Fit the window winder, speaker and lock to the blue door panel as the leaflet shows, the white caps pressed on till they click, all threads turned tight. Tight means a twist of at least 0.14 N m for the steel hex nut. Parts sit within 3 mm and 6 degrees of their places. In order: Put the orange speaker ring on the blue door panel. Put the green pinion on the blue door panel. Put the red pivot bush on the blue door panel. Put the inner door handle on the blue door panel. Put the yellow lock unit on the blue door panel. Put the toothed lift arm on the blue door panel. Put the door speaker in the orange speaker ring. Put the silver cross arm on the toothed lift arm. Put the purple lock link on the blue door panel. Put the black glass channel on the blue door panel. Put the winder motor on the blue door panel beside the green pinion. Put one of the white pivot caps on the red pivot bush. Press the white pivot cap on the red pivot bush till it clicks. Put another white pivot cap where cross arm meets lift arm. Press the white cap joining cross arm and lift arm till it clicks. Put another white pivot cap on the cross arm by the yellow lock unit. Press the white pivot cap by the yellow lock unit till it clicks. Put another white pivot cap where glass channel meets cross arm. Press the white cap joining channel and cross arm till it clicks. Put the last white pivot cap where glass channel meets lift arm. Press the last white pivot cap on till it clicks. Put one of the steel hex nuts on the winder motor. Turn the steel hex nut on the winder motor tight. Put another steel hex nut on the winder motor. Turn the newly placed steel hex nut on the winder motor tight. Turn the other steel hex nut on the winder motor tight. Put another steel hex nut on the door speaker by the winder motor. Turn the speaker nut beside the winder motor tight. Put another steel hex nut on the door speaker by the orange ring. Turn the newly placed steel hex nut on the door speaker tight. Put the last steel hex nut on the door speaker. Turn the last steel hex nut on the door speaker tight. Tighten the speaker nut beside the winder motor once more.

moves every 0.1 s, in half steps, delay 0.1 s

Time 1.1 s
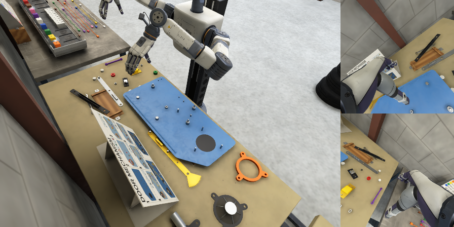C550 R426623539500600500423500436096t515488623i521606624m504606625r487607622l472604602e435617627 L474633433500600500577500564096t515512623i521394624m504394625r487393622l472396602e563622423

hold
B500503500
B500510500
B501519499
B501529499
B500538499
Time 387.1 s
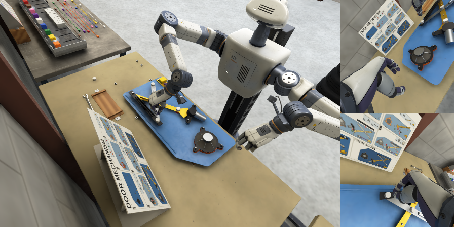C550 R498675398501600500401501486000t514541624i518550625m507545563r490543556l478542551e504606480 L592663349500600500597500524047t515484624i524422625m506422625r490459566l479461560e695638347

Rt501503499i500497499m500500502r500500502l501500502 B500499500
Rm500499503r500499503l501499503 B500491500
Rt501503498m500499504r500499503 B500479499
Rt501502499i500501500m500499504r500499503l501499503 B500471498
Rm500500505r500499504l501499504 B500475498
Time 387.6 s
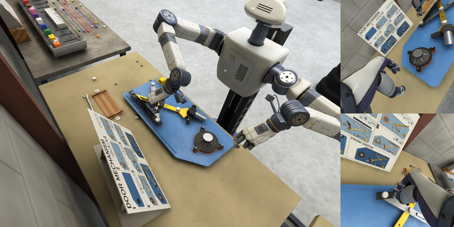C550 R492675405501600500401501486000t514539624i518549625m507544567r490542560l479540554e499606486 L586663356500600500597500523047t515484624i524422625m506422625r490459566l479461560e690638353

Rt501504499i500501500m500500505r500499504
hold
Rl500500501
hold
hold
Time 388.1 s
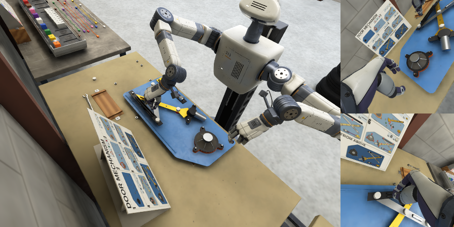C550 R492675405500600501401500486000t514538624i518549625m507544571r490541563l479540557e498606488 L586664356499600501597500523047t515484624i524422625m506422625r490459566l479461560e688638355

hold
hold
hold
Rt501504499
hold
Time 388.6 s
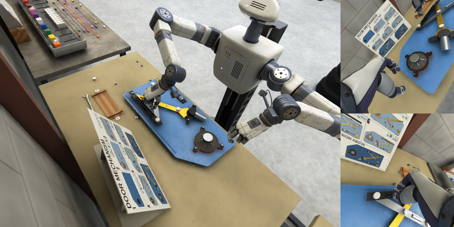C550 R491675406501600501401501486000t514538624i518549625m507544571r490541563l479540557e498606488 L585663357500600500597500523047t515484624i524422625m506422625r490459566l479461560e688638355

hold
Rt501503499
R498500501
R483500513t501498499i500507501m500500501r500500501
R463500530t500488500i498518503m500500502r500500502l500500501
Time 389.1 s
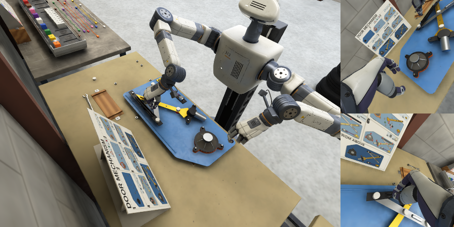C550 R490675407501600501401501486000t514538624i518549625m507544572r490541563l479540557e497606489 L585663357500600500597500523047t515484624i524422625m506422625r490459566l479461560e688638355

R436500551t500481500i498520501m499500503l500500502
R418500567i498522501r500500502e480506577
R402500578t500491500i498516499m500500501r500499501e480508592
R397500581t501498500i499507499e484512591
R394502584e486518592
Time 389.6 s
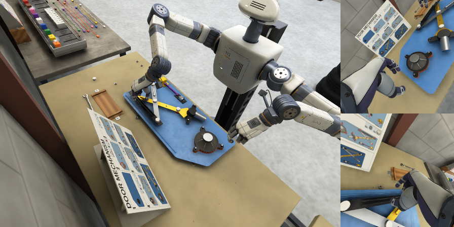C550 R467675425501600500401501486024t514520624i515575627m506544574r490540566l478540559e492608508 L585663357500600500597500523047t515484624i524422625m506422625r490459566l479461560e688638355

R394502586e492518584
R393500587e496520583
R394500584499500502500t500501500e499522573
R394500584e501522565
R394502584i500499499e502522556
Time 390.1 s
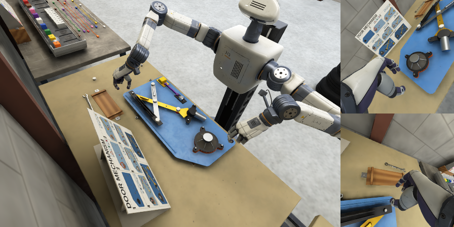C550 R441675446500600500401500486023t515521624i515574626m506544574r490540566l478540559e491613527 L585663357500600500597500523047t515484624i524422625m506422625r490459566l479461560e688638355

R394500584500500500500e503520545
R394502586e503520537
R393500587e502518527
R392500585
R392500585
